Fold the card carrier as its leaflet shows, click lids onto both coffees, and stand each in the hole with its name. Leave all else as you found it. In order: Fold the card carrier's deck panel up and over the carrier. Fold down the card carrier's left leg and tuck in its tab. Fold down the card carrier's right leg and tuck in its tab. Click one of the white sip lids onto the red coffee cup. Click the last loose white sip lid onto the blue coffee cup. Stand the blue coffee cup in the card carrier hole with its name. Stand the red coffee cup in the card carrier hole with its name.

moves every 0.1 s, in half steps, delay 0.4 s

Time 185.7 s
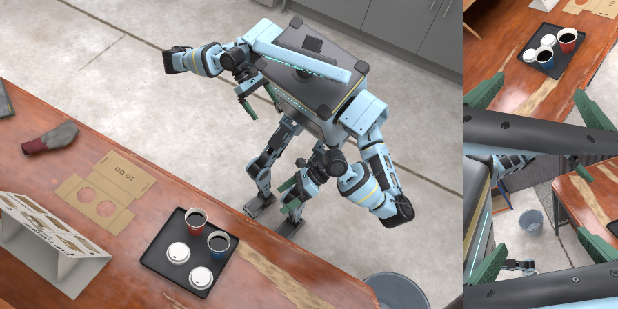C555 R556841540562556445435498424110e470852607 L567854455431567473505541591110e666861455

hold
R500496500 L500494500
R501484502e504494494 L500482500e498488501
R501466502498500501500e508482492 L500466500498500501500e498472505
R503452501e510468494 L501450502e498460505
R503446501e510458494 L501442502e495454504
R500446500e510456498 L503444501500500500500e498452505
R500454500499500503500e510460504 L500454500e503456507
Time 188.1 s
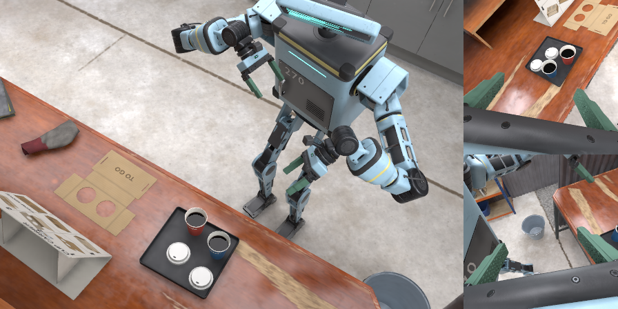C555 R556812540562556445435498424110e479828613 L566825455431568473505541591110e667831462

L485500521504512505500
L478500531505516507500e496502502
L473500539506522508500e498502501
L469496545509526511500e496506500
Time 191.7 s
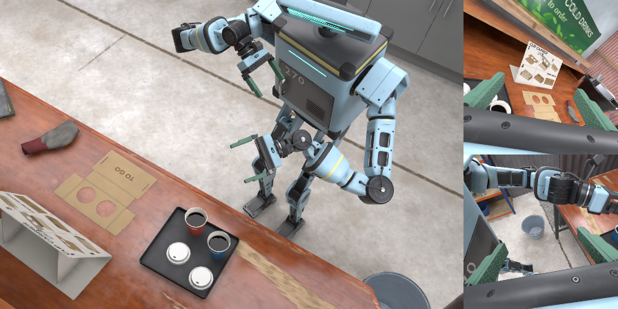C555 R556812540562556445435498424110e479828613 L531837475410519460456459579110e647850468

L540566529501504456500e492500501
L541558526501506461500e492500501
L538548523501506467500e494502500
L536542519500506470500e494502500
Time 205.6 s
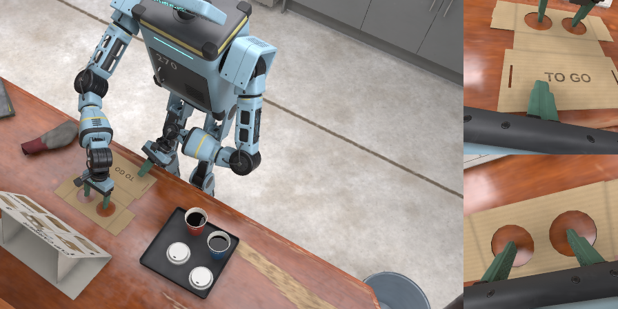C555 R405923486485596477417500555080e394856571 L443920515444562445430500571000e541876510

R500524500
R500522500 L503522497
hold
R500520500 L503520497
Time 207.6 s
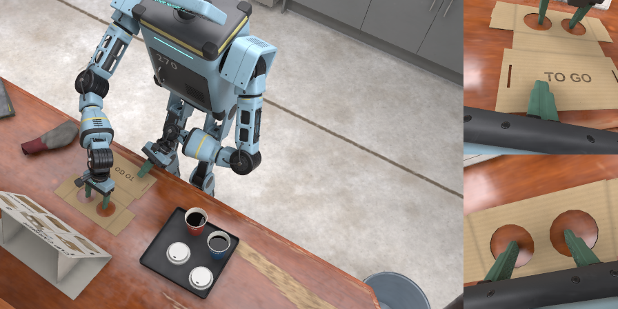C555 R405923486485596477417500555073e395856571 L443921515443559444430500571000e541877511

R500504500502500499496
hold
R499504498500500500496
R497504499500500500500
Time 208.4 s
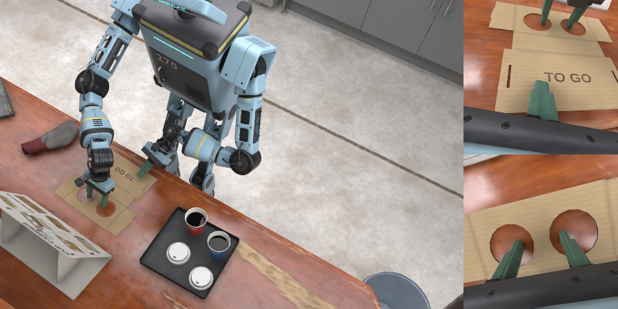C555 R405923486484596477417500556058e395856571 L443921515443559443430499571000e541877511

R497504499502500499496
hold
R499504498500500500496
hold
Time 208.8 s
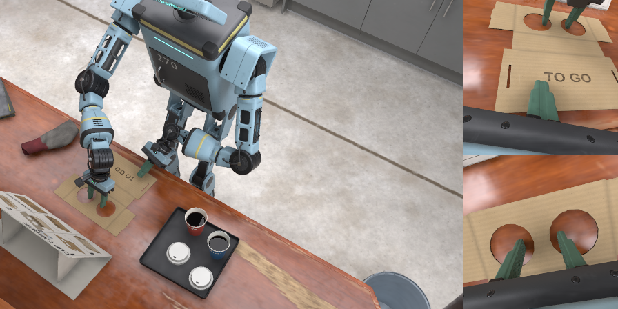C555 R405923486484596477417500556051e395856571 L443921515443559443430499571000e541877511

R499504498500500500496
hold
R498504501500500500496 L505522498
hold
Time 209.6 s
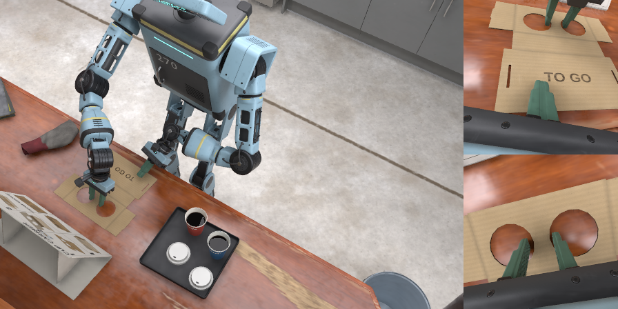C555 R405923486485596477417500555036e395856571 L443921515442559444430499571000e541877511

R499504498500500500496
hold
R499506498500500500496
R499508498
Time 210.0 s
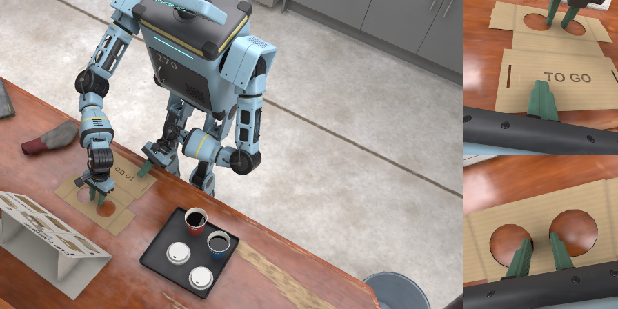C555 R405923486484596477417500555030e395856571 L443921515442559444430499571000e541876511

hold
R499510498
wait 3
R499500498494500505500
R500488500485500511500
R501474502477500517500
R502468504471500519500
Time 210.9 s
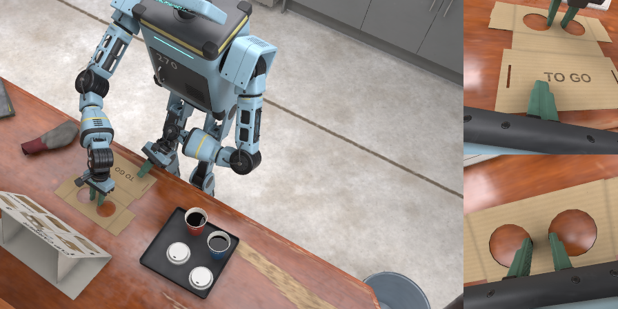C555 R405923486484596477417500555028e395856571 L443921515442559443430499571000e541876511

R504470505471500519500
R505474506474500516500
R505476506478498514500
R505482506483498512500
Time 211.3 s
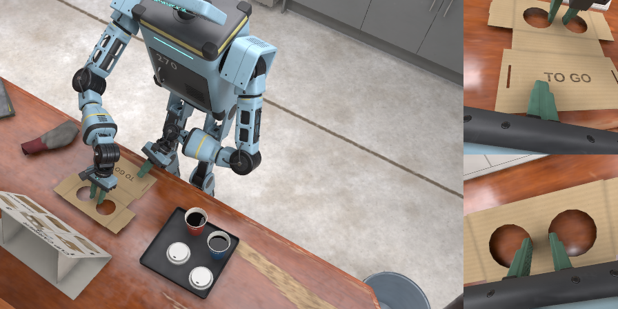C555 R405920486475590464417499556028e391858575 L443921515442559444430499571000e541877511

R504490505492500506500
R503500501
R498514496512500492500
R495524494524500485500
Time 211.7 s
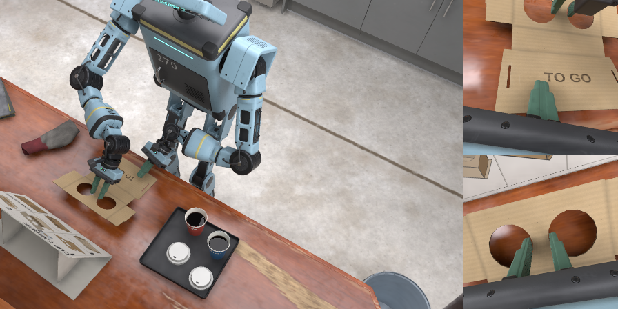C555 R406914487465577447417500555028e387861582 L443921515443559444430499571000e541876511

R495528494527500482500
R497528493527500482500
R498528495527500482500
R498524496522500486514
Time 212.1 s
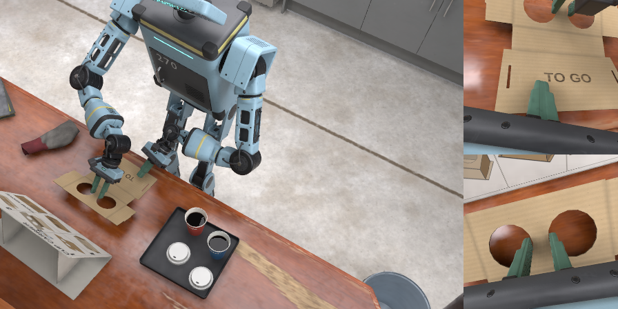C555 R406915487466580450417500555028e387861582 L443921515443559444430499571000e541876511

R499514498514500492512
R500506500
hold
R497502499502500499500
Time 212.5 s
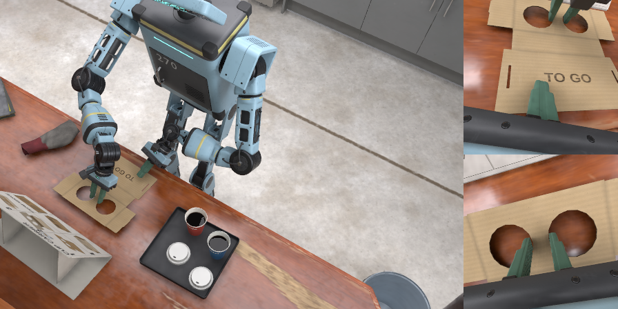C555 R405920486478592467417500555028e390858576 L443921515443559444430499571000e541876511

R497506497512500492500
R498512496523500483500
R498512496529500481500
R499512498527500482500
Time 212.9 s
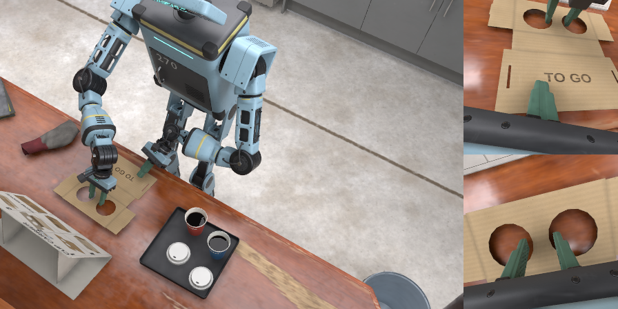C555 R405921486480593471417499555040e392857574 L443921515443559443430499571000e541876511

R499506498517500488500
R500504500506500495500
hold
R500504500500502500496
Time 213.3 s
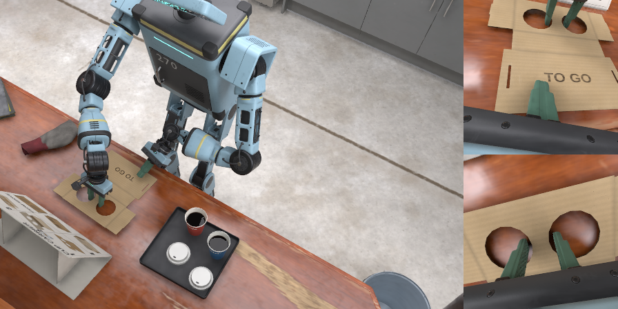C555 R405923486491599487417500555040e397854568 L443921515443559444430499571000e541876511

hold
R499504498500500500496
hold
R501504497500500500496
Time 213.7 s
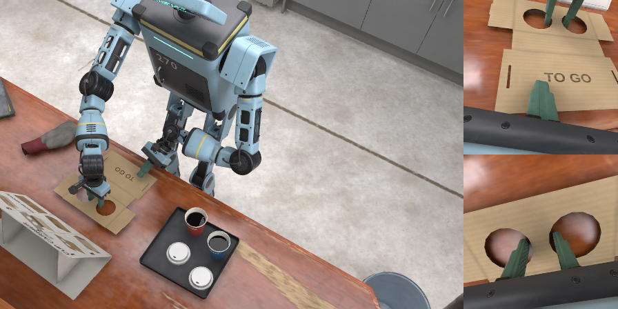C555 R405924486495600492417500555040e401851564 L443921515443559444430499571000e541876511

hold
R500502500500500500496
hold
hold
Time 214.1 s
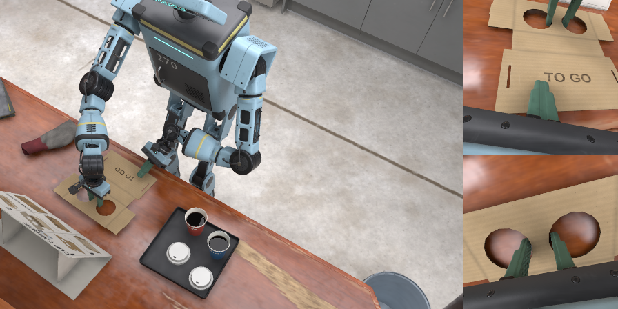C555 R405924486495600492417500555030e401851564 L443921515442559443430499571000e541876511

hold
R500490500492500506504
R500478500485500511500
R502466504478500514500
R503460507475500518500
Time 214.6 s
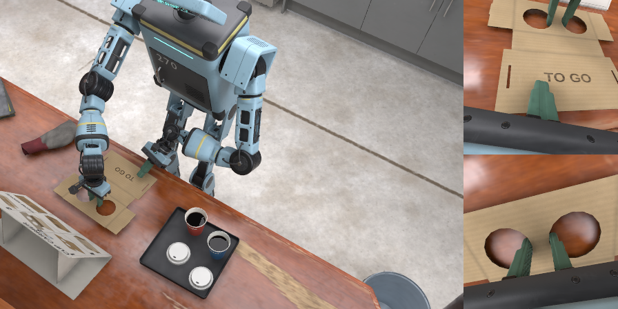C555 R405924486494600492417500555028e401851564 L443921515443559444430499571000e541877511

R508458512473500518500
R511458515473500518500
R513462518472500517500
R513464520474500516500
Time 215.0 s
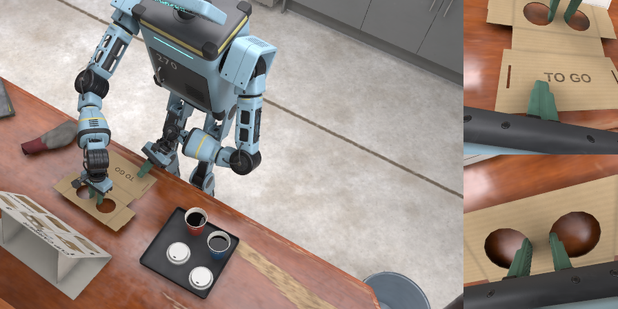C555 R405919486487597481417500555028e394854570 L443921515442559444430499571000e541877511

R517468523474500516500
R517472523478500514500
R512482517485500511500
hold
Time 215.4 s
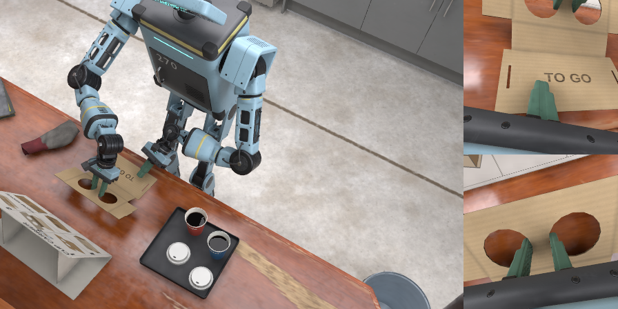C555 R407910489473588460417500555028e386857579 L443921515443559444430499571000e541876511

R497510493510500493500
R489524481522500486500
R485532476527500482500
R486536478529500481500
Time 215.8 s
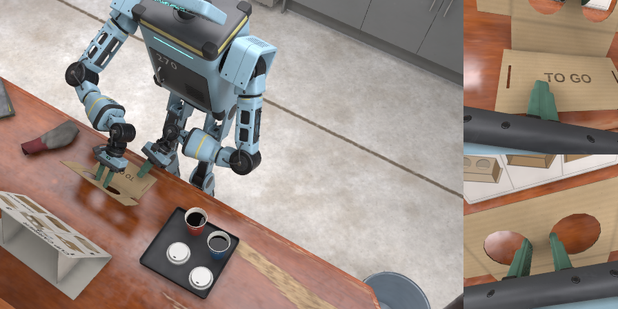C555 R410904494464576446417500555028e383859584 L443921515443559444430499571000e541876511

R487538480527500482500
R490536483524502485514
R495522489516502491500
hold
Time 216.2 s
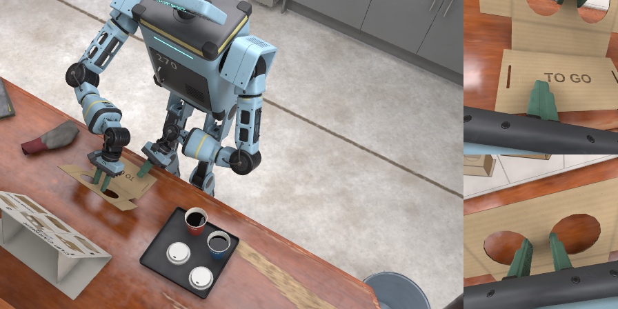C555 R408908490471585456417500555028e385857580 L443921515443559444430499571000e541876511

hold
R497498499497502499500
R498486501499512494500 L506520499
R496472502502520490500
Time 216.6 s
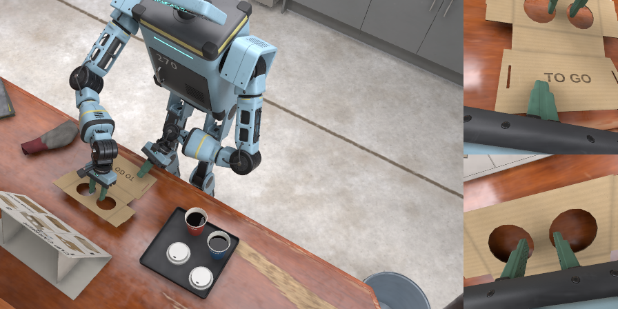C555 R406915487481594472417499555042e390855574 L443921515442559444430499571000e541877511

R496476500502522490505
R496488500502520490500
R494494501502520490497
R491494500501518493500 L504522500
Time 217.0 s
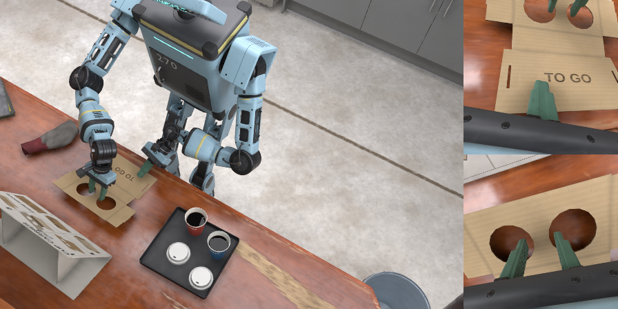C555 R406914487482594473419501558042e389855574 L443921515443559444430499571000e541877511

R491496500501518493504
R491498500502518490500
R491500500502518490500
R491500500501518493504
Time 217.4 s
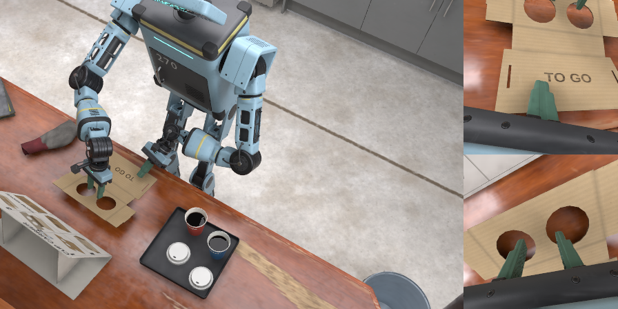C555 R405909488485596477429506571044e389853573 L443921515443559444430499571000e541876511

R489498500502524490500
R487498499502530486504
R485498500503534483500
R485498500503534483504
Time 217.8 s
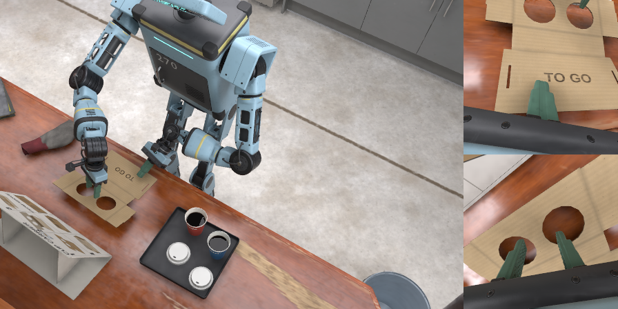C555 R403909488488597480440509580048e390853573 L443921515443559443430499571000e541877511

R483496501502534486500
R483496501502532486504
R485498500503532483500
R484498498503534483504
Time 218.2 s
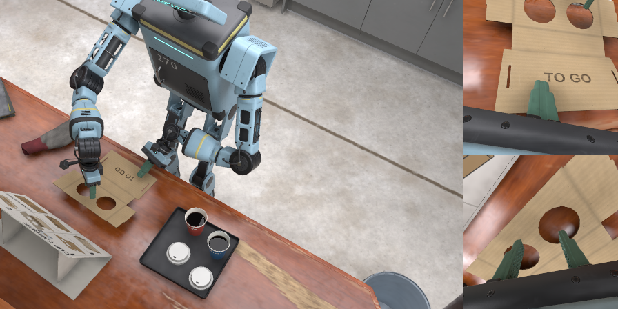C555 R401908488493598484459512591056e390853572 L443921515443559443430499571000e541877511

R484496498502534486500
R484496498502532486504
R485496500504532485500
R487496499504532485504
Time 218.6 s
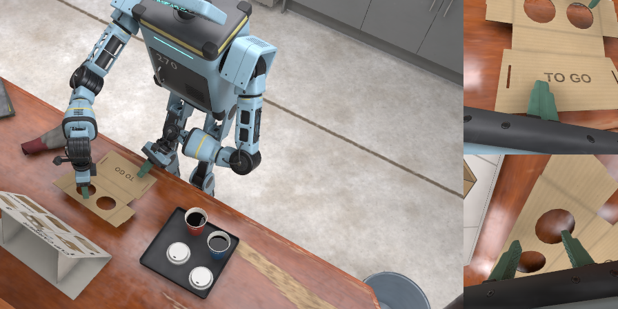C555 R397907488501599487485513598064e390853572 L443921515443559443430499571000e541877511

R488498497502528486500
R488498499501524488500
R490498498502522490500
R490500498502522490504
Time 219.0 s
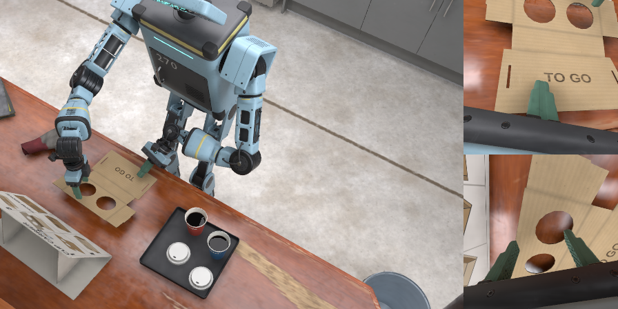C555 R394906488509599488511511599072e390852571 L443921515443559443430499571000e541877511

R490502498501526488500
R490504498501528487500
R495508498503528488500
R497512499504524489500
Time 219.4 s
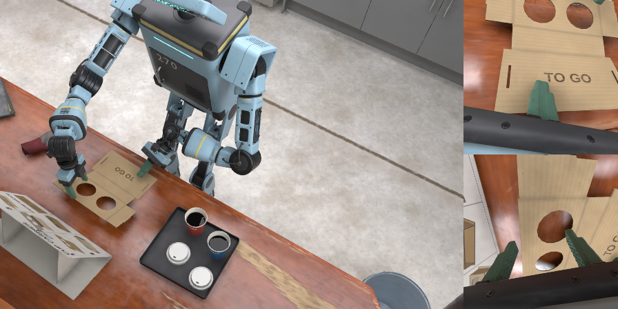C555 R392905488515598488531507595076e390852571 L443921515443559443430499571000e541877511

R499510498501514493500
hold
hold
hold
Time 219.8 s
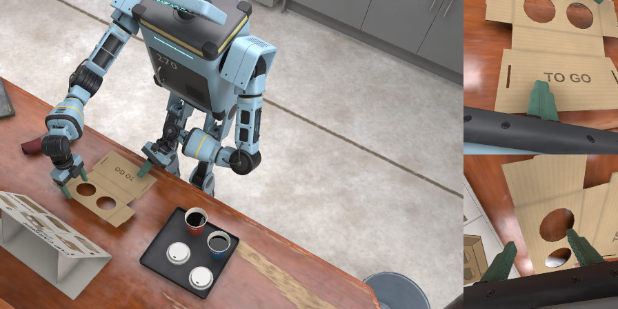C555 R390906488521597485550502587080e390852571 L443921515443559443430499571000e541877511

hold
hold
R499504498
hold
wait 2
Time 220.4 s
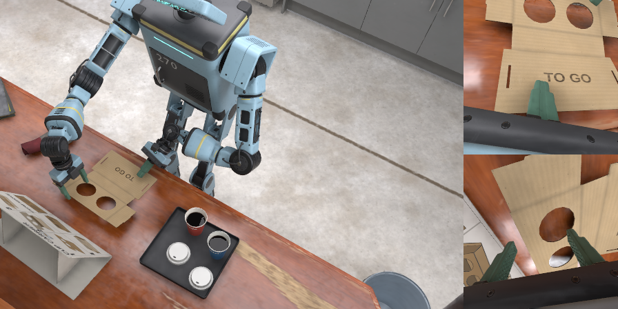C555 R390907488523596484555500583080e390853572 L443921515443559443430499571000e541877511

R501524497
R502546499
R503548503
R505530506501500502500
R510504513
